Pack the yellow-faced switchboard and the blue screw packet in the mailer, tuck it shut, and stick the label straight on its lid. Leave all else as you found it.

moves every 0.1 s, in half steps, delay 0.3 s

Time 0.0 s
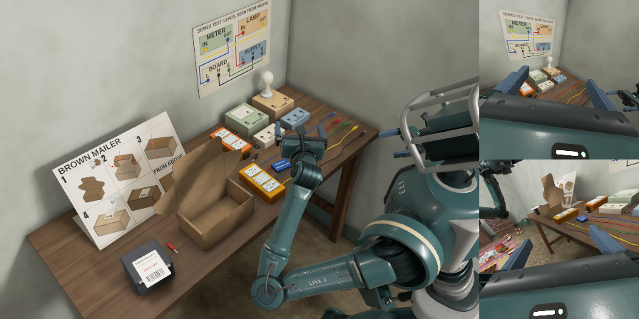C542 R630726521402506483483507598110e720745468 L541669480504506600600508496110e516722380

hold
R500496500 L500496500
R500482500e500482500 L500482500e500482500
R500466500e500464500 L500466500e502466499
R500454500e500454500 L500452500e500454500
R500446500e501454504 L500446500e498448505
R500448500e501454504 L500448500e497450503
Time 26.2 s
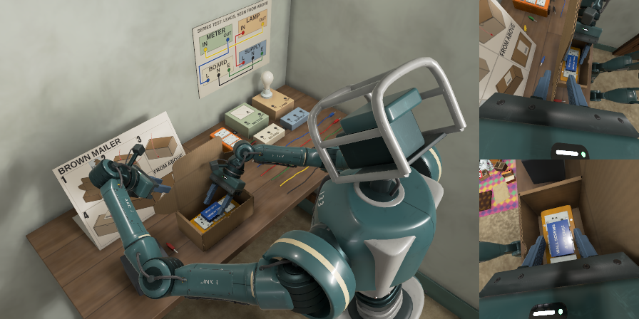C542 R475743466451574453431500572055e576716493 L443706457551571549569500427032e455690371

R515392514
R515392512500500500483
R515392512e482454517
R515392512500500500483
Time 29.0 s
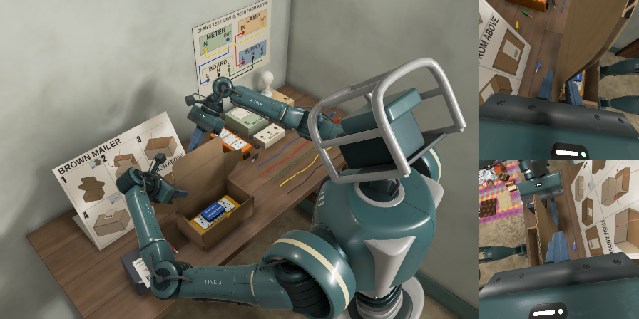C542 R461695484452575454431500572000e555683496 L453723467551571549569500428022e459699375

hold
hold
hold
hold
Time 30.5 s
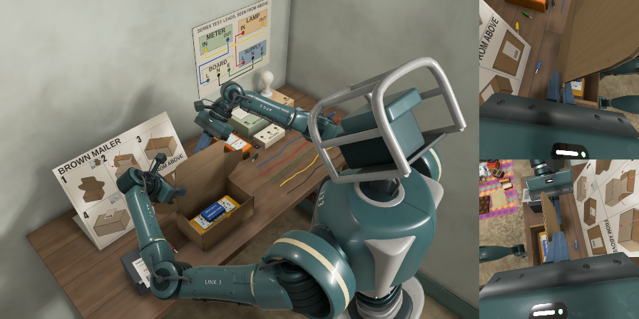C542 R467695478447575459432491572000e562690499 L454723467551571549568501427003e459699375

R523542475511498509500
R520548478512498511500
R516552484512498511500
R509554490511498509500
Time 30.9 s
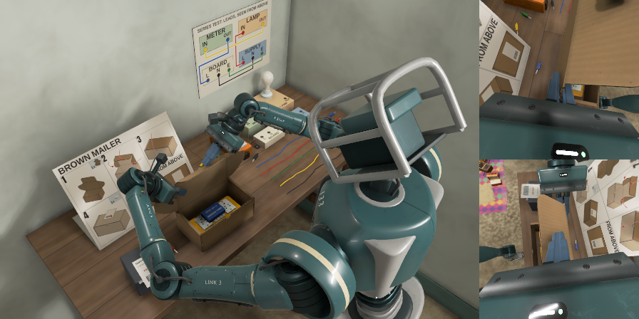C542 R472699472439572467434477571000e570697502 L454723467551571549568502427003e459699375

R501550497511498507500
R499540503508500506500
R503506508499500498500
R512470515489500487500
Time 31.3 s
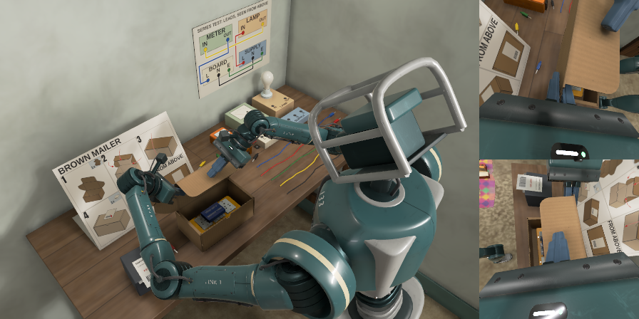C542 R475709469433569473436465568000e577704502 L454723467551571549568501427003e459699375

R517438532481500481500
R523426547473500478510
R525436567471500478508
R525456584473498482512
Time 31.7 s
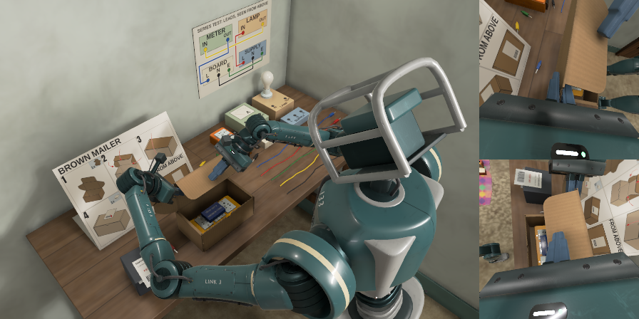C542 R476710470434570473435466568000e578705502 L453723467551571549569500427003e459699375

R525482597475498490500
R523504598477500495512e513498506
R521528597482500502500
R514550588486500507509
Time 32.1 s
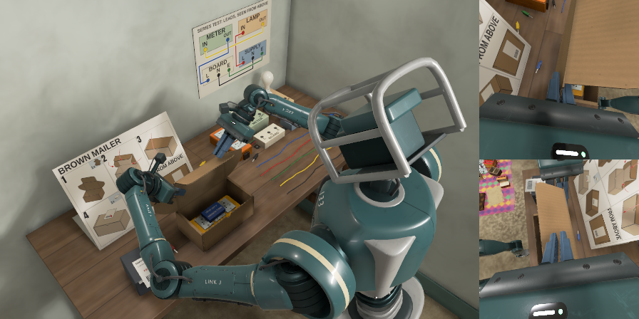C542 R482697483445572458432489572009e577695506 L453723467551571549569500428003e459699375

R510566579489500510500
R510578566489500510500
R507588544
R503590520497500503500
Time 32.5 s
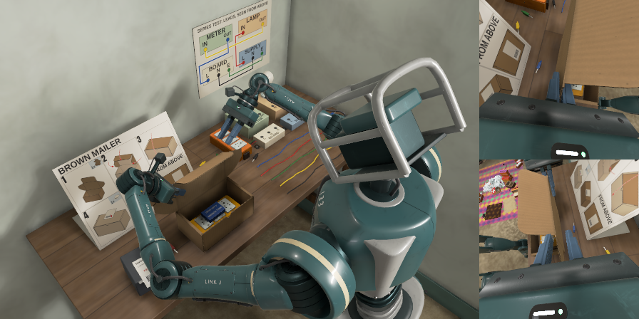C542 R486701503445565448431500573030e580696507 L453723467551571549569500428003e459699375

R501576504
R500554500
R499526498
hold
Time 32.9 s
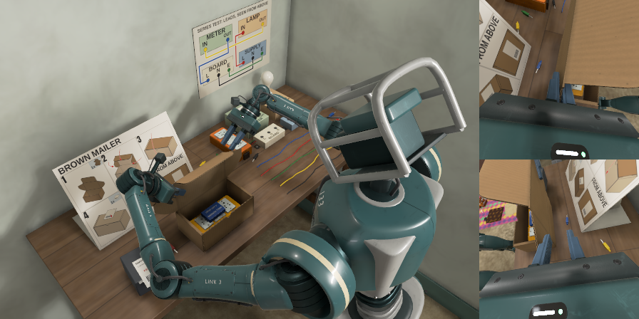C542 R487719514442559444431500572030e582702505 L453723467551571549569500428003e459699375

hold
hold
hold
R509498489500502500503
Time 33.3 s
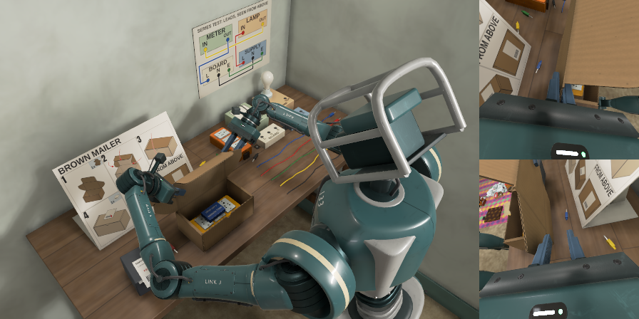C542 R487726513442559444431500572030e582705504 L453723467551571549569500428003e459699375

R519494474501502502509
R522494467
R520496466500500500512
R510498463
R503500459500500500509
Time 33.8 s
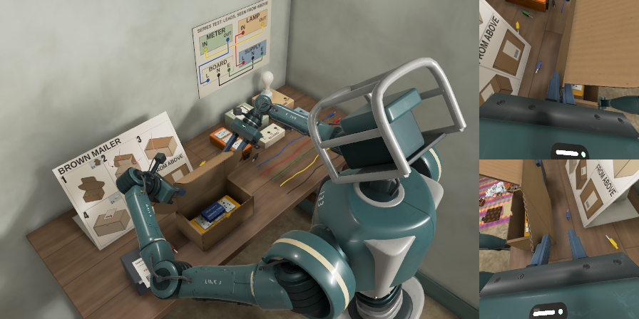C542 R489726511441559445432500573038e586707504 L453723467551571549569500428003e459699375

R494498460
R489500462
R481498462
R477498464
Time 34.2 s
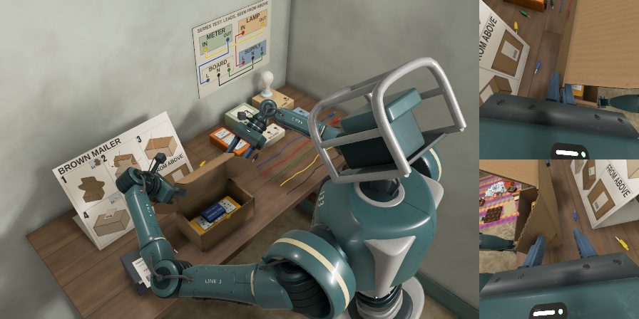C542 R491725503440559446432499573056e591710504 L454723467552571548568500427003e459699375

R474500467
R471500472498500501491e475508488
R467500478
R466500482500500500481
